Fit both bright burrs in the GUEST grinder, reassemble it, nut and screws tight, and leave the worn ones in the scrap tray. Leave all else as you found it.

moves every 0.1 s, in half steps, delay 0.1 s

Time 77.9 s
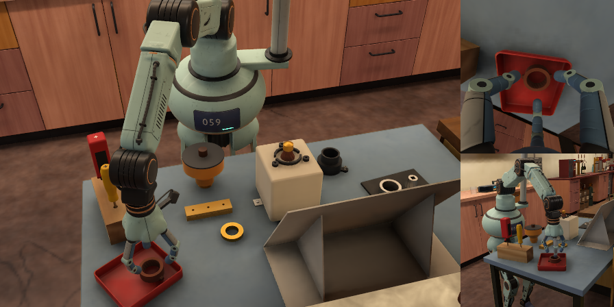C536 R453697434500600500533500405063t500460647i534520647m466520647e468592509

R541456529500534500500
R547464534500536500500
R550468536501536498500
R549472538503534500500
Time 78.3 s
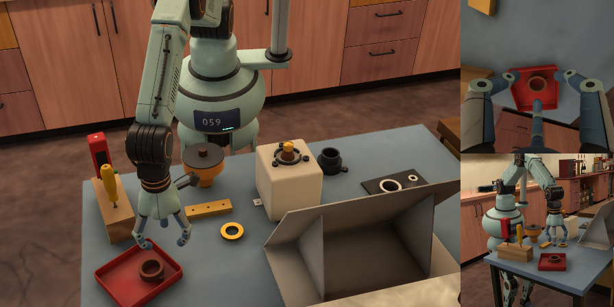C536 R463688441500600499506499400063t500460647i534520647m466520647e474579515

R554472539503536500500
R552474537500536500500
R552474537500536500500
R550474536500534500500
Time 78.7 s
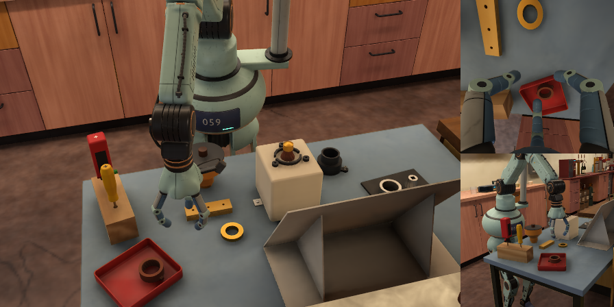C536 R474682449500600500479500402063t500460647i534520647m466520647e479569521

R552474537501534498500
R552474537501536498500
R550474536500536500500
R552472537500536500500
